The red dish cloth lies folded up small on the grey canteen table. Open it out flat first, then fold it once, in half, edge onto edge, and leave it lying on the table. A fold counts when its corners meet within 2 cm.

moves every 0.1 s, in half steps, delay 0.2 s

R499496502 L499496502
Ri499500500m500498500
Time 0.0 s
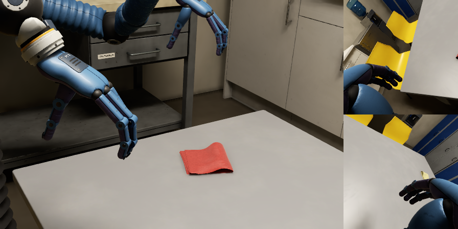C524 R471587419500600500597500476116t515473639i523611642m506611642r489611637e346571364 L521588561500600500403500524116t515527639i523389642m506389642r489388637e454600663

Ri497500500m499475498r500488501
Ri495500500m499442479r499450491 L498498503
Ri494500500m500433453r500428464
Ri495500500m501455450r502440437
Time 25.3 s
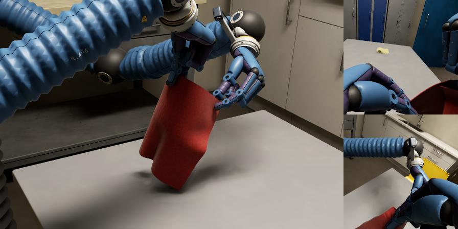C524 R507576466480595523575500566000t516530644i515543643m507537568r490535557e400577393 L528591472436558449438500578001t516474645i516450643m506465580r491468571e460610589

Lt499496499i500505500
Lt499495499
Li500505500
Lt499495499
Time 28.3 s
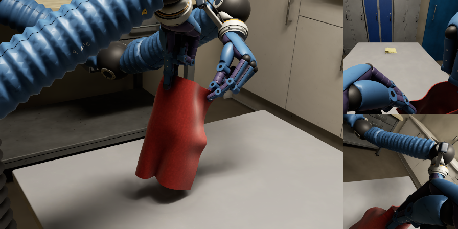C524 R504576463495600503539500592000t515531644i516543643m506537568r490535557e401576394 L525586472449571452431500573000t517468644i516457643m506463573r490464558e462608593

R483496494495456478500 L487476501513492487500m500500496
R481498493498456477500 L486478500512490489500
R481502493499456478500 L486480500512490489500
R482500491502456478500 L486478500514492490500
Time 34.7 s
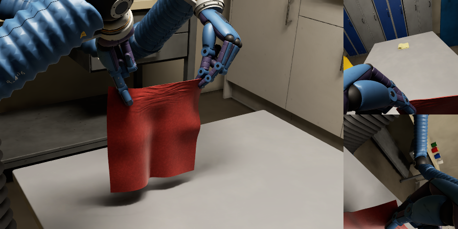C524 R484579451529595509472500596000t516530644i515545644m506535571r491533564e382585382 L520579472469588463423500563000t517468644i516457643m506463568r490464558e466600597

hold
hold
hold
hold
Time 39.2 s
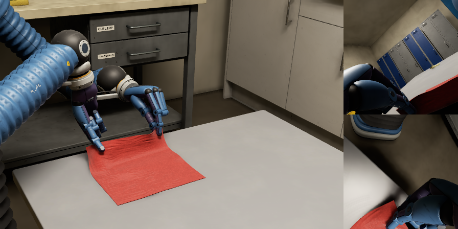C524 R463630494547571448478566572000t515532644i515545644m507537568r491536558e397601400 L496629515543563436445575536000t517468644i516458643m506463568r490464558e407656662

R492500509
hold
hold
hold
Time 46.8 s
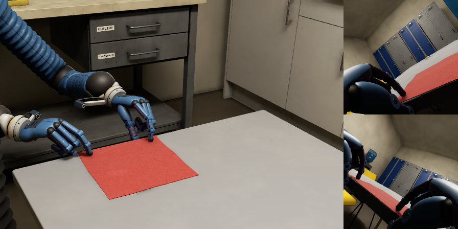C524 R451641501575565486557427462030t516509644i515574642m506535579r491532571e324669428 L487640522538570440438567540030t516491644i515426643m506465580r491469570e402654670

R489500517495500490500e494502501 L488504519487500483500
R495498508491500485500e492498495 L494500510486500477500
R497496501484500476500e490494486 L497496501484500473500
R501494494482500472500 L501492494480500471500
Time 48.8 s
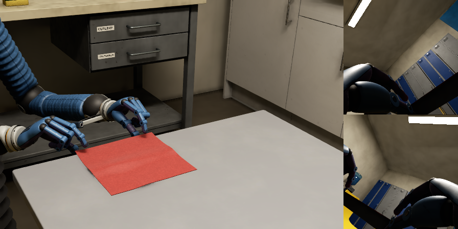C524 R451637503589540477535409477017t516517644i515563642m506535579r491532571e321668426 L487637525557540428465591523018t516485644i515439643m506465580r491469570e376670660

R501486498508500510500t499505500i500494500e513500501 L501486498508500510500t499495500i500505500
R501486498508500510500t499505500i500494500 L501486498507500511500t499495500i500505500
R502484497508500510500t499505500i500494500 L501486498507500511500t499495500i500506500
R502486497505500510500t499505500i500494500 L501484498508500510500t499495500i500505500e545470526
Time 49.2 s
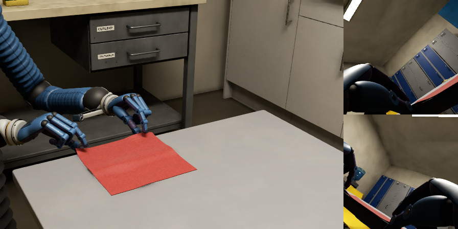C524 R451635503586547478541413473010t516521645i515556643m506536579r491532571e323668427 L487635525554546429460588526010t516480644i515446643m506465580r491469570e382667664

R502486497505500510500i500494499 L501484498508500510500t499495500i500506500
R503488495507500511500t499504499i500494499 L503486499505500510500t499495500i500506500
R503490495508500510500t499504499i500494499 L501492498505502510500i500506500
R502492497506500509500t499504499i500495500 L502492497506500509500t499496499i500505499
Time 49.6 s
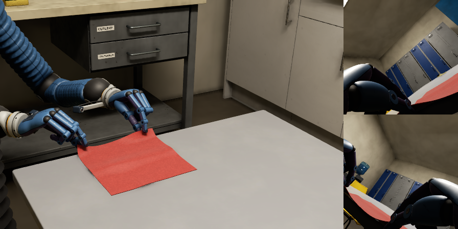C524 R452633502582555481548418468001t516525645i515547642m506536579r491532571e326669429 L488633525550555432452582531002t516476645i515453643m506465580r491469570e392660669

Rt498505499i500496500 Lt499496499
R498496499
Rt499505499 Lt499495499i500502499
Rt499506500i502491496r500500499 Lt499489500i502512495m501501499r500500499
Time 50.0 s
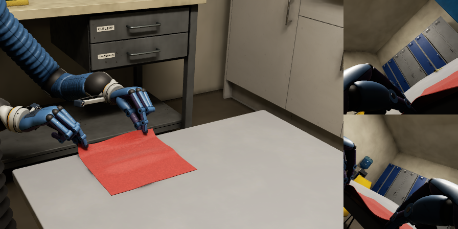C524 R453633502579560483552422466000t516528644i515545643m506536580r491532571e328669429 L488633525547559434448579534000t516474644i515457643m506465580r491469570e396657670

Rt500518499i504480490m501499497r500500496 Lt500478498i504522488m501500496r500500496
Rt501530496i506471483m501500496 Lt501467496i506530482
Rt501533495i506470481m500500496r500500496 Lm500500496r500500496
Rm500500496r500501496 Lm500500496r500499496
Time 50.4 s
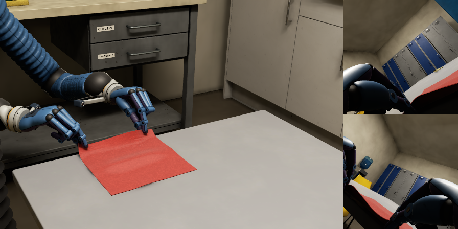C524 R452632502579559483552422466000t516529644i515543643m506536579r491532568e328669429 L488633525547559434448579534000t516472644i516457643m506465579r491469568e396657670

Rm500500496
Ri506470482m500500496r500501497 Lm500500496r500499497
R503486492505500508500r500501497 L503486495505502508500r500499497
R510470485512500519500m500500496r500501497 L510468485512502519500m501500496r500499497
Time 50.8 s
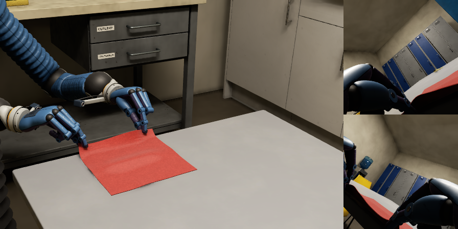C524 R452632502579559483552422466000t516530644i515543643m506536577r491533564e328669429 L488633525547559434448579534000t516472645i516457643m506464577r491468563e396657670

R515456476519500526500r500501497e555494506 L517454477519500526500i506529482m501500496r500499497
R518456471520500529500m501500496r500501497e565490505 L518454471520500529500r500499498
R518454467520500529500r500501498e570488506 L520452468520500529500r500498498
R521452463520500529500r500502498e571486507 L522452464520500529500
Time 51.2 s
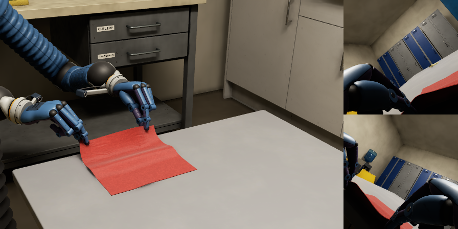C524 R454628499571569488560431460000t516530644i515543643m506537575r491534560e334669430 L490628522539569439440570539000t516471645i516457643m506464576r491467560e410649671

R524452458519500531500m500500496 L525454459521500530500m500500496
R528456456519500531500t501532495 L529456457521500530500
R527464453520500529500 L531460454520500529500
R528468451518500528500 L532468452520500529500
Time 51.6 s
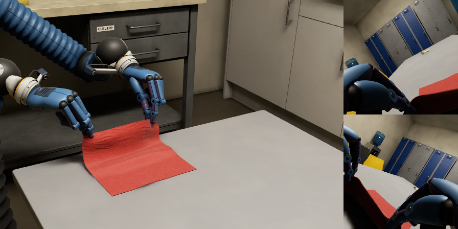C524 R458620492555583499573451452000t516530644i515543643m506537574r491536557e349666432 L494621515523583450427549548000t516471645i515457643m506464576r491465558e431636662

R529476450517500529500t501532495m500500496 L531476451520500529500m501500496
R532484449519500531500e552476500 L532482449520500529500
R532496449520500529500 L534492450518500528500
R530504448518502528500m501500496 L535502451518500528500t501469495
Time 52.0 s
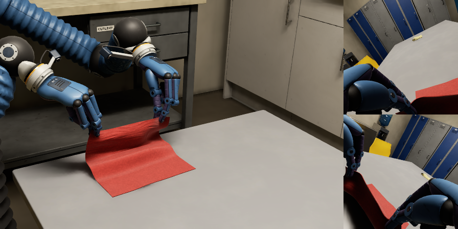C524 R465615482533593513582478447000t516531644i515543643m506537573r491536557e365660433 L501615505501593464418522554000t516470645i515457643m506463575r491465558e450623641

R529512450518502528500t501532495 L532514452520500529500
R530518453518500528500 L531518454520500529500
R528524456520500529500m500500496e522484490 L531522458518500528500m500500496
R525530459519500531500e515476469 L530528460518498528500
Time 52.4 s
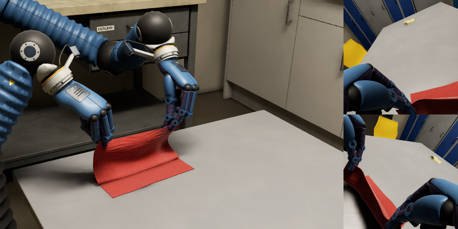C524 R470616473516596525583500445000t516531644i515543643m507538571r491536557e370658433 L506617496483595475417500555000t516470644i515457643m506463574r491465558e457617628

R524534461517500529500e510470457 L528532463520498529500
R522534464518500528500e507468455 L525530468521500527500
R519534469518500528500e505470458 L521534473519500526500t501469495m500500496
R516534475518500528500t501532495e507470462 L519532477518500528500
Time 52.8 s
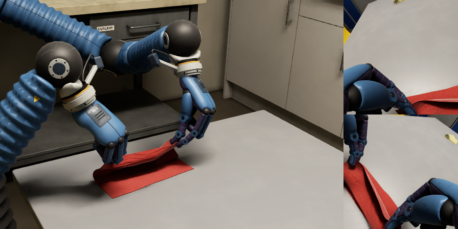C524 R475622465496592538581526447000t516531644i515543643m506538570r491536557e374653429 L511623488463592489419474553000t516470644i515456643m506463574r491465558e462611611

R510526485512502522500e505478473 L513524487513500520500
R501512494505502510500e501490487 L507508497506498509500m501500496
R497500501 Lt501469496
hold
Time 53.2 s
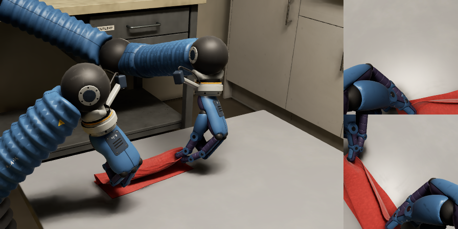C524 R477629460479584550574547452000t516532644i515543643m506538570r491536557e375647421 L514630483446584500427453549000t516469644i515456644m506462572r491465558e463606597

hold
R497480501496500495500e500482477 L496476510497500493500t501469495i507531481m500500496
R497458501494500491500e501462453 L490454515493500489500
R496444502490500489500e503450443 L487440518491500487500
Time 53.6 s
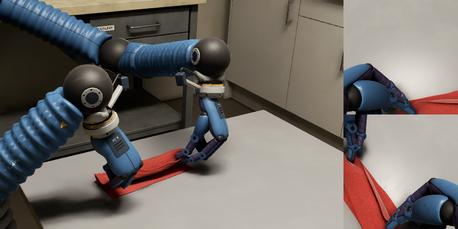C524 R477629460478584550573548452000t516532644i515543643m506538570r491536557e375646419 L514629483445584501427452548000t516469644i515456644m507462572r491465558e463606597

R494444506491500487500e502448444 L485442517491500487500
R490448513490500486500e496452446 L483446520490500486500
R486450519489500484500e494452449 L482448524489500484500
R481450523487500483500e493452451 L481448526487500483500
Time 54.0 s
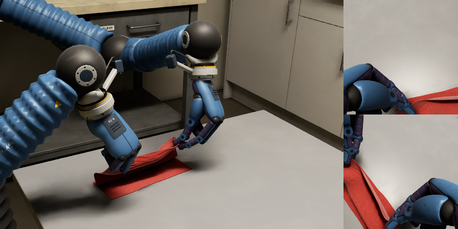C524 R477620460484587546576540450000t516531644i515543643m506538570r491536557e376638410 L512620485452588497424460551000t516469644i515456644m506462571r491465558e464605602

R480450525488500481500e493450451 L480448525487500483500
R478460528488500481500e491452454 L478458528487498483500e496506547
R475470532490500482500e489458460 L475470532489500484500
R473474535489500484500e493474477 L476474535489500484500
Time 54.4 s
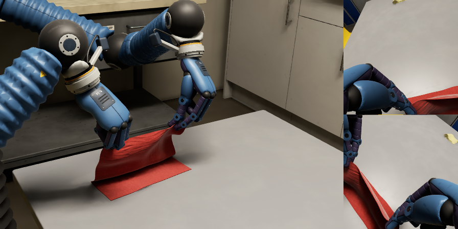C524 R475610463495592538581526447000t516531644i515542643m506538570r491536557e375627400 L509610489463592489420474553000t516470644i515456643m506462571r491465558e464606611

R471476536489500484500e498490492 L472476537487500483500
R464490546488500481500 L464490546486500482500
R457510553487500480500 L458510556487500480500
R461526551491500485500 L461526551491500487500
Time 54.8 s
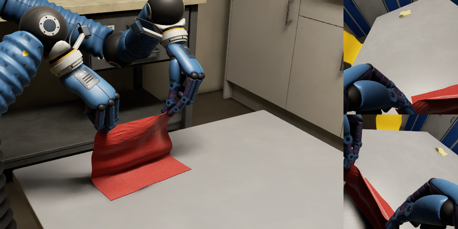C524 R469604471508595530583510445000t516531644i515542643m506538570r491536557e373621394 L504605496477595480417491555000t516470644i515456643m506462571r491465558e461610627

R471536539498500496500 L471536539
R488540519502500504500 L489540517502500504500
R500536500506500509500 L502536501506500509500
R503520495 L503520495
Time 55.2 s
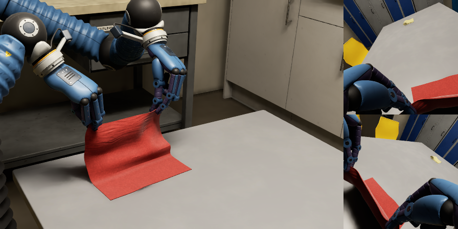C524 R463611479516596525583501445000t516531644i515542643m506538570r491536557e370626396 L497611505484596475416500555000t516470644i515456643m506462571r491465558e455617637

hold
hold
hold
hold
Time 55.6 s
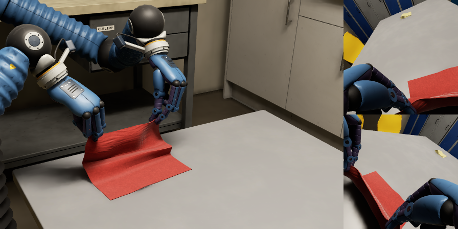C524 R463615479512595528583505445000t516531644i515542643m506538570r491536557e369628396 L498615505480596478416495555000t516470644i515456643m506462571r491465558e455617636

hold
hold
hold
L499496502
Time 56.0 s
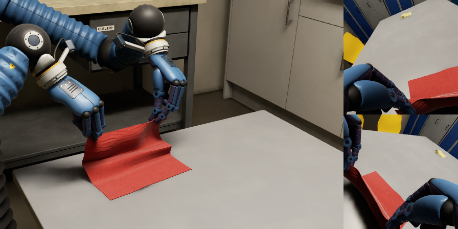C524 R463615479513595527583505445000t516531644i515542643m506538570r491536557e369628396 L498615505480596478416496555000t516470644i515456643m506462571r491465558e455617636

hold
R497480508 L500480507
R498456518498500499500 L501456513
R497438527e549458500 L500436519498500499500
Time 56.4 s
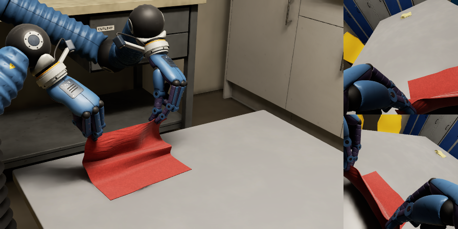C524 R463615479512595527583505445000t516531644i515542643m506538570r491536557e370627397 L498615505480596478416495555000t516470644i515456643m506462571r491465558e455617636

R496432528497500498500e550428480 L499432521497500498500
R494430529e549410471 L498432522498500496500
R493432531499500497500e546406472 L497432524
R492432532498500496500e544402475 L496432526499500497500
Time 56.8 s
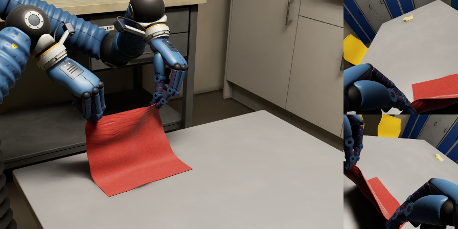C524 R463605483514596526583503445000t516531644i515542643m506538570r491536557e378619396 L498605508481595477416497555000t516470644i515456643m506462571r491465558e457613637

R490432531e542404482 L496434526498500496500
R488436530499498497500e534408483 L494438525
R488448523e524422489 L490450520
R488456519500500500500e518430490 L489454517
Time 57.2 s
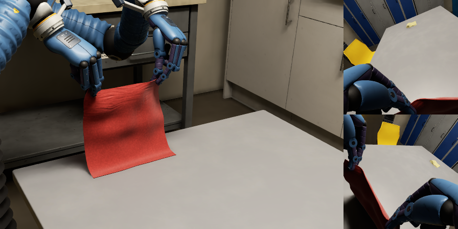C524 R462589490516596525583500445000t516531644i515542643m506538570r491536557e389593390 L498589513484596476416500555000t516470644i515457643m506462571r491465558e460605640

R490456515e515432491 L489456517
R491468511e509450494 L492470514
R494484506 L496484507
hold
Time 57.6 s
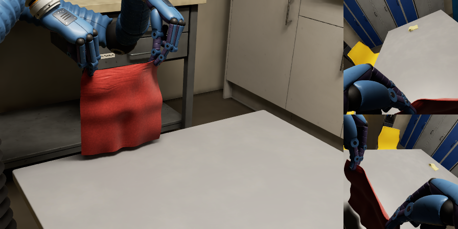C524 R460581494516596524583500445000t516531644i515542643m506538570r491536557e392579388 L496581516484596476416500555000t516470644i515456643m506462571r491465558e462601641

R499496502
hold
L497496501
hold
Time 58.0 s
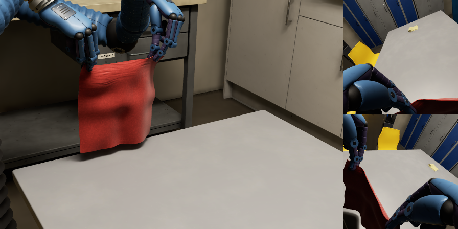C524 R459580494516596525583500445000t516531644i515542643m506538570r491536557e393579388 L496580517484596476416500555000t516470644i515456643m506462571r491465558e462601641

hold
R498496503
hold
L499496502
